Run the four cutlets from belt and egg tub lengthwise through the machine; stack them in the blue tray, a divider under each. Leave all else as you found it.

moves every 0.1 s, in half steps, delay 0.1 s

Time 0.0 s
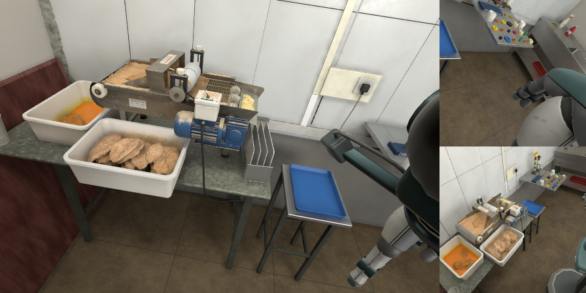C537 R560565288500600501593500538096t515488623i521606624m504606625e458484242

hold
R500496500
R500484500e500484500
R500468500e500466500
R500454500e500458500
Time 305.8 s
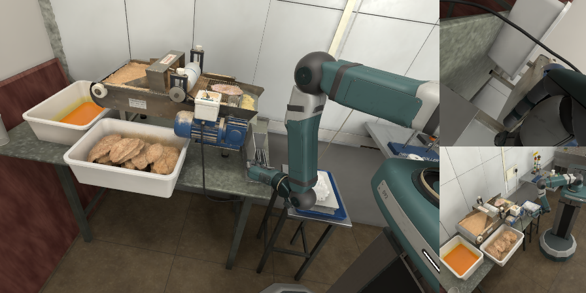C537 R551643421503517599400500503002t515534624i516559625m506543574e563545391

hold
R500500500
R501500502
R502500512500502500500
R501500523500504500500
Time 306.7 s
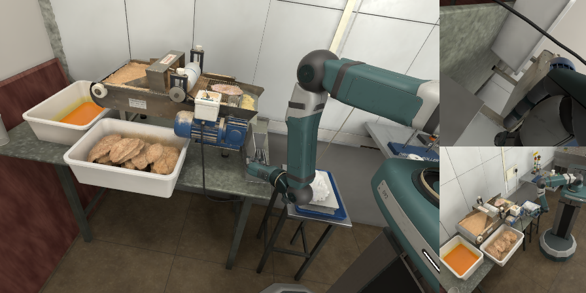C537 R551643427505517598400500505002t515534624i516559625m506543574e565544393

R500500519
R501500515
hold
R501500502500500500500
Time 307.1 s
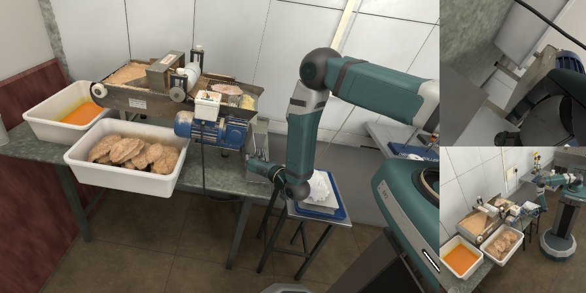C537 R551643431507518598400500507002t515534624i516559625m506543574e566543394

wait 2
Rt500505500i500497501
hold
Rt500505500i500495500
Rt500505500i501493499
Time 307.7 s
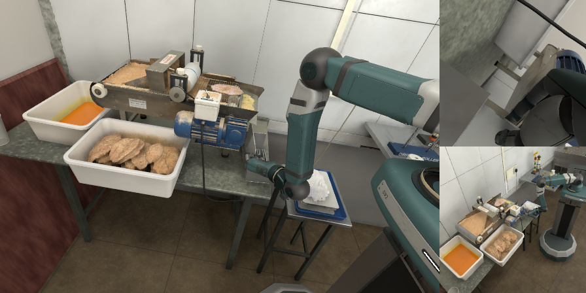C537 R551643431507518598400500508000t515537624i516558626m506543574e566543394

Rt500504500
Rt500506498i501493498
Rt502517493i503483493m500500497
Rt503526487i505474486
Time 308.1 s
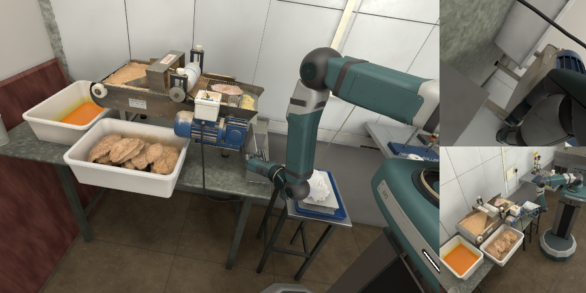C537 R551643431507518598400500508000t515540625i516554626m506543574e566543394

Rt504528486i506473485m500500497
Rt504529486i506472485m500500497
Rt503528486m500500497
R502498499m500500497
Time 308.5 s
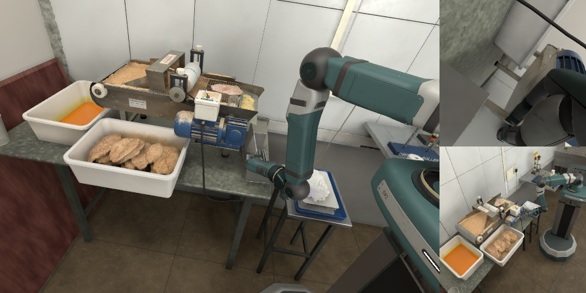C537 R551643431507518598400500508000t516541624i517552625m506543570e566543394

R502486499m500500497
R502472499501500497500
R506460498m500500497
R506450500
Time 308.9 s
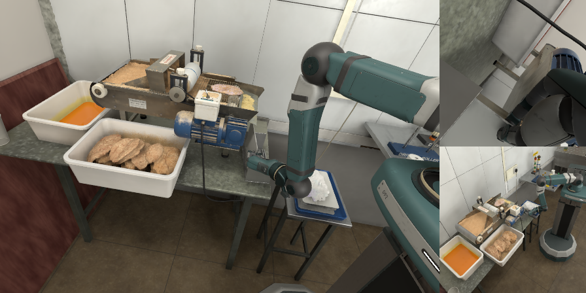C537 R552639431507517598400501507000t516541624i516553625m506544567e566540394

R507444502500502500500m500500497
R506438500
R506428500
R506420500m500501499
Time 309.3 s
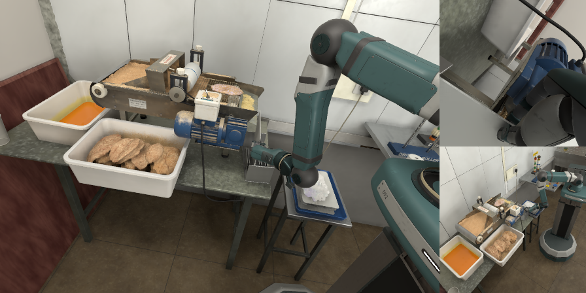C537 R553626431508518598400501508000t515542624i516553625m506544564e567528393

R508416499502502499500
R516422499501502497500
R541446497501506489500
R569472491502510480500
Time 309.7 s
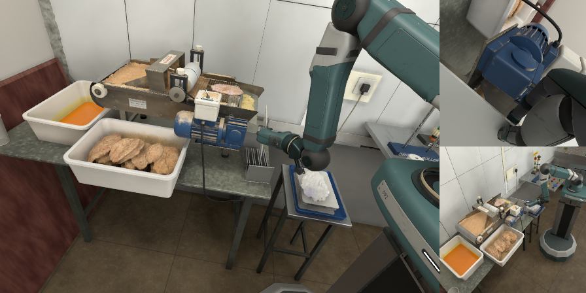C537 R556609430510517598401503510000t515542624i516553625m506545563e571509389

R597496488499514473500
R614512487497518467500
R620518487496518463500
R620524487494518462500
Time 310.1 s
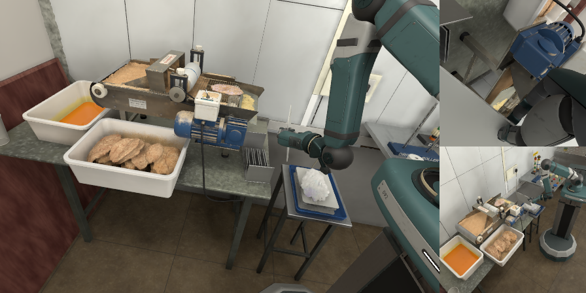C537 R577609427524515596405524520000t515542624i516553625m506545563e581504392

R614540487493514456500
R606560489493508448500
R588584491493500443500
R570600493493492441500
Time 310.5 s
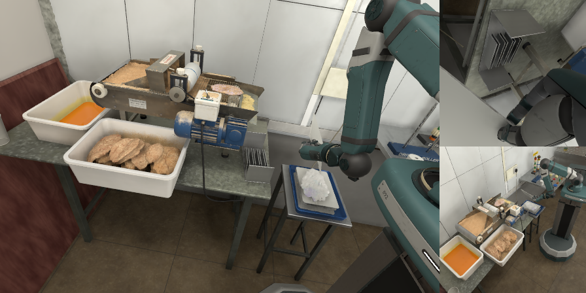C537 R600619424535509593421556525000t515542624i516553625m506545563e595509399

R553610495492486439500
R543612496491482442500
R541612497489480442500
R540608495487478443500
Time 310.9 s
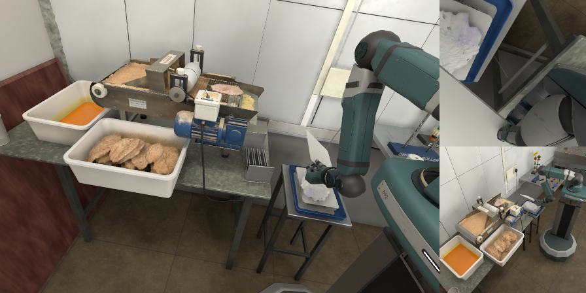C537 R610643424526500597451586513000t515542624i516553625m506545563e603532406

R541604490483480449500
R542592486477484457500
R538572481466490474500
R531552479458498487500
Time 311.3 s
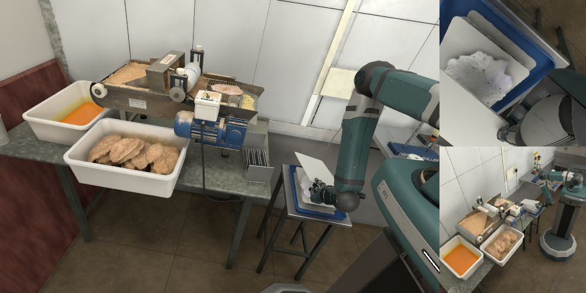C537 R619664421513508599483598494000t516542624i516553625m506545563e612549407

R519538487456502496500
R509532497458502500500
R503530501458500501500
R501528502462500500500
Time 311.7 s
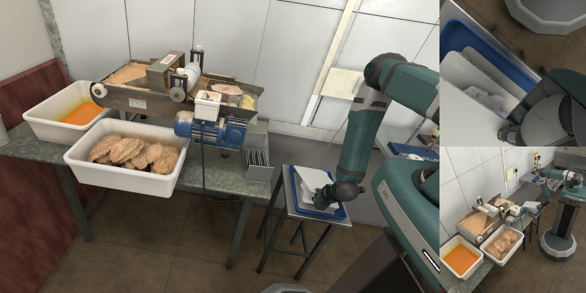C537 R622674419513538592486592464000t515542624i516553625m506545563e616544407

R501520502471500501500t505527487
R501512502481500500500
hold
R500502500
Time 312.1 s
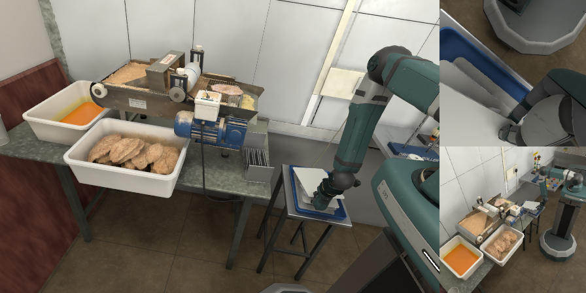C537 R622679419513554583486584448000t515543623i516554626m506545563e616539407

R500500500498500501500
hold
hold
R494502502485498501500t504519492i504479490
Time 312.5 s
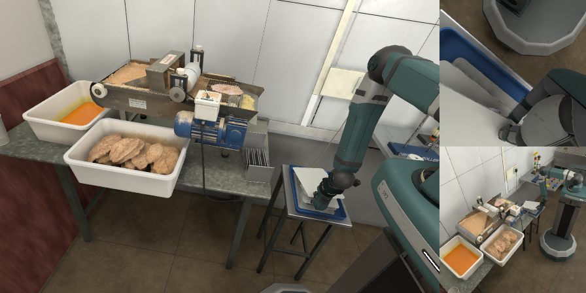C537 R622679419513554583486584447000t515543623i516554626m506545563e617539407

R487500504471496501500t501506498i501493498
R483498506465496501500t500499500i500501500
R483500506465496501500t500497500i500502500
R482502508466496501500t500495500i499503499m500500501
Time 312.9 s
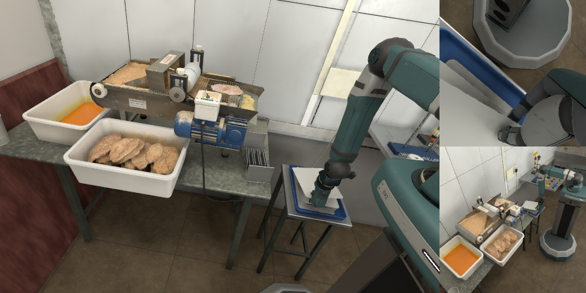C537 R619679419510569571487572432000t514540624i516558627m506545563e615535407

R482504508466494501500t501481500i499518499m500498504
R488504508466496499500t501471500i499526497m500499507
R496504506468500500500i500526496m500500505
R501504502481500500500t500489500i500511499m500500506
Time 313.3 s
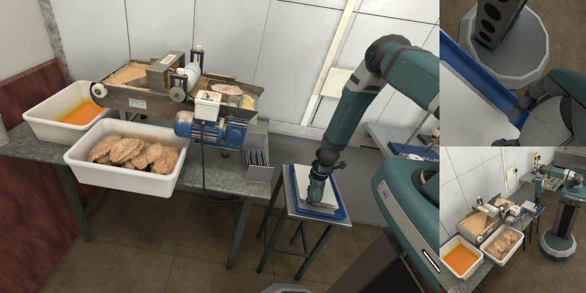C537 R616681420509585552489553416027t515519624i515578625m506543568e611533407

R502504499t500499500i500499501m500500505
R501504497i500494502
R500504500
R501502502
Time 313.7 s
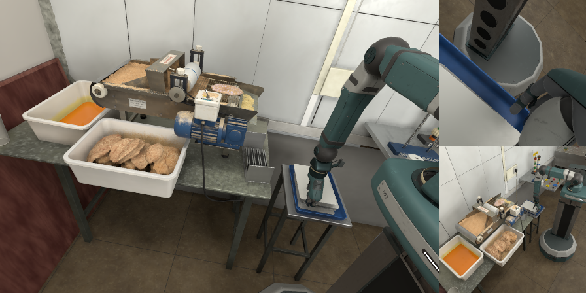C537 R616682420509587548489548413034t515514624i515581625m506543574e612535407

R501496504
R500486506500504500500
R500476506502506499500
R499460509504510499500
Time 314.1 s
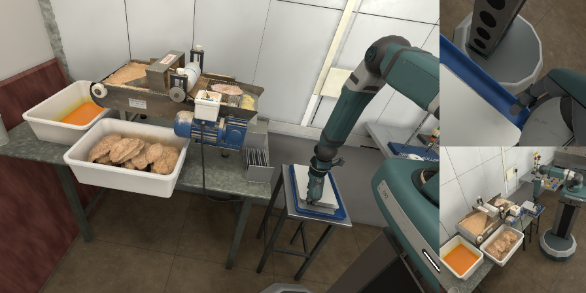C537 R616680421510587548488549414033t515514624i515580625m506543574e612534407

R498444513504514499500
R498436513504516499500
R498436513506522498500
R498438513508536497500
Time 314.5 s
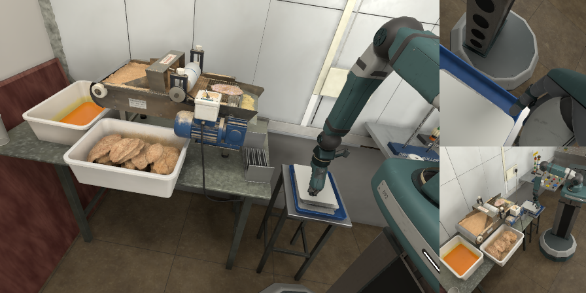C537 R616668424516586549479552417033t515514624i515580625m506543574e611523405

R498440511509550497500
R498446507511562496500
R498452507512568498500
R498458507513568500500
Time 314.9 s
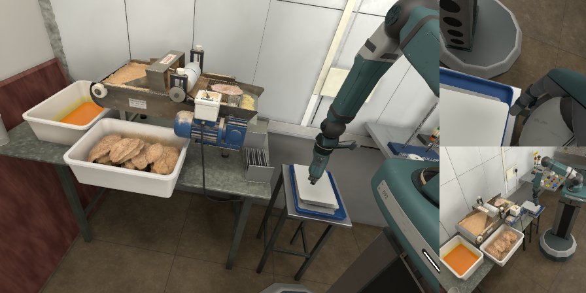C537 R617655426537581545450558436033t515514624i515580625m506543574e610511402

R498462507513570502500
R500466506511570502500
R500468506512570504500
R502466506513570506500
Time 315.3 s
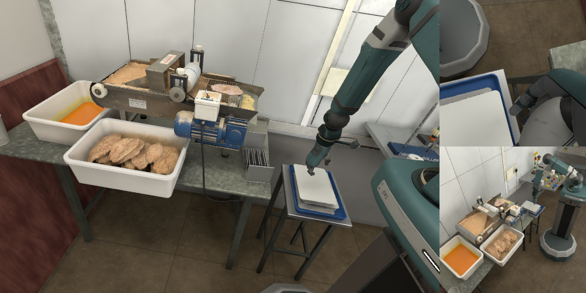C537 R617647426556578527425562475033t515514624i515580625m506543574e609504398

R502466506511570507500
R502468506511570509500
R504468507512570511500
R504468505510568511500
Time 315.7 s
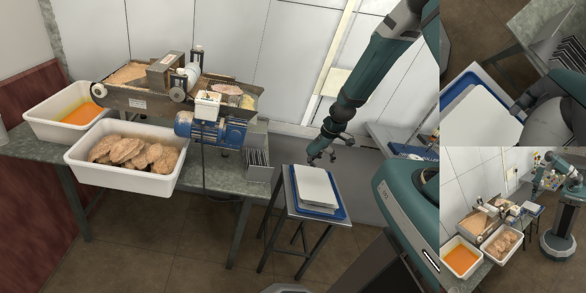C537 R618640427559581503421557522033t515514624i515580625m506543574e611497395

R504470505510566511500
R506474504510556511500
R505478503508546510500
R503486501504532507500
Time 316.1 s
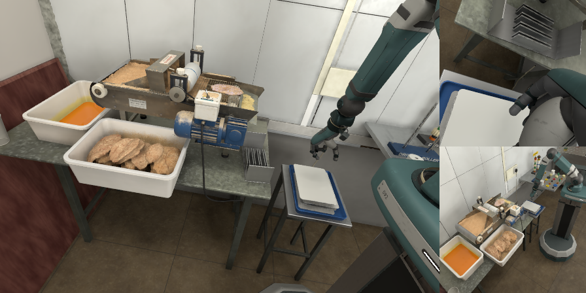C537 R619634427549586485435548559033t515514624i515580625m506543574e613492391

R503492501504518505500
R501496502503508501500
R500498500
hold
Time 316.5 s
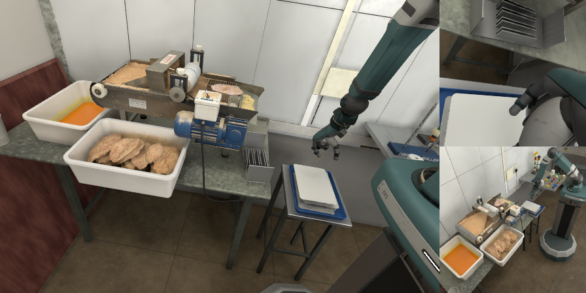C537 R619632427544588481442544569033t515514624i515580625m506543574e614490390

hold
R496490501502498499500t500493500i500507500
R491474503t500481500i500519500
R480450505504496501500t500482501i500520500
R472428505509494501500t500485500
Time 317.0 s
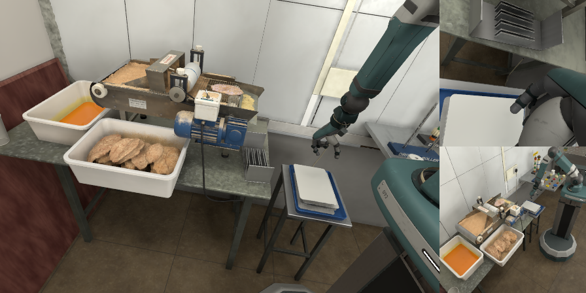C537 R618629428544588482442544568044t515507625i515588626m506543574e614488388

R463406510511494501500t500491499i500507499
R452390514513492502500
R441388520514490504500
R430396524514488504500
